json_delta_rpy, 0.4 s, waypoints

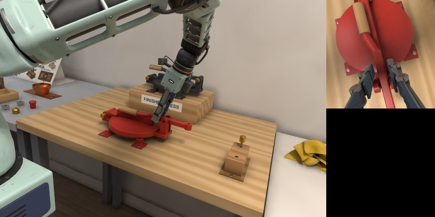R 593 -32 92, 2 36 -93, 100 2 3, 30. Base. Camera -116 -390 406, 84 41 -34, 46 -88 9

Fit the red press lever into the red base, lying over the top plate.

{"arm": {"position": {"x": -14.5, "y": -24.6, "z": 34.8}, "rotation": {"roll": 1.5, "pitch": -11.8, "yaw": -0.7}}, "base": {"forward": -0.1, "left": -0.1, "turn_left": 0.0}}
